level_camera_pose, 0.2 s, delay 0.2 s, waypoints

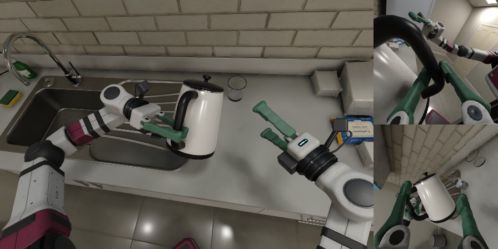R 135 408 234, -48 23 85, 32 95 -7, 100. L -68 417 221, 85 7 -52, -37 -63 -68, 16. Camera 741, -10 86 51, 99 12 0
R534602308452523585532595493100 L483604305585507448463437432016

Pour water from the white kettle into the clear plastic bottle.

L479600310584506447466429439000
